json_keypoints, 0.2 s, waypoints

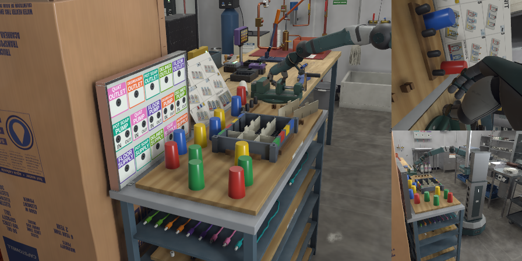R 285 790 153, 50 19 -84, -35 94 1, 20, tips 15 30 124, 24 64 125, 6 64 125. Base. Camera -1543 59 689, 77 52 -37, 54 -84 -5
{"arm": {"points": [224.4, 766.4, 254.1, 291.5, 771.1, 152.8, 277.5, 808.4, 153.1], "thumb": [14.9, 29.6, 124.1], "index": [23.9, 64.3, 125.3], "middle": [6.1, 64.3, 125.0]}, "base": [0.0, 0.0, 0.000]}

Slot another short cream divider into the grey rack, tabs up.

{"arm": {"points": [222.8, 766.3, 254.7, 290.0, 771.1, 153.4, 276.0, 808.5, 153.7], "thumb": [15.0, 29.3, 124.2], "index": [23.9, 64.4, 125.3], "middle": [6.1, 64.4, 125.0]}, "base": [-22.9, 0.4, -0.028]}
